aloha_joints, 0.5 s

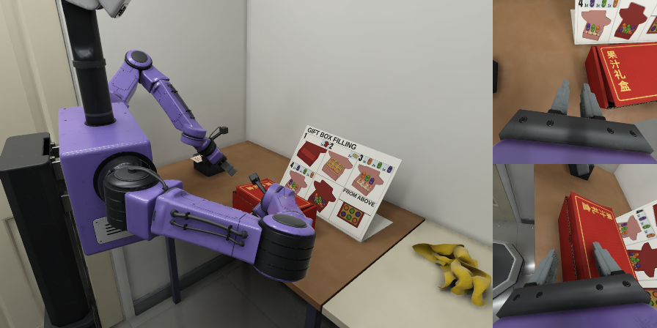R joints 85 54 73 115 96 25 -76, 475 -35 973, 21 76 -61, 85 17 50, 66. L joints 136 50 27 138 25 59 84, 475 207 1002, 65 -2 -76, -8 -100 -4, 24. Torso joints 821. Base. Camera 10 -817 1565, 42 80 -43, 89 -46 1
[2.367, 0.866, 0.471, 2.406, 0.431, 1.032, 1.460, 0.26, 1.484, 0.939, 1.268, 2.001, 1.676, 0.444, -1.319, 0.71, 0.821, 0.000, 0.000, 0.000]

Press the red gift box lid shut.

[2.647, 0.951, 0.309, 2.384, 0.992, 0.826, 0.965, 0.26, 1.432, 0.923, 1.257, 1.970, 1.682, 0.405, -1.351, 0.70, 0.821, 0.000, 0.000, 0.000]
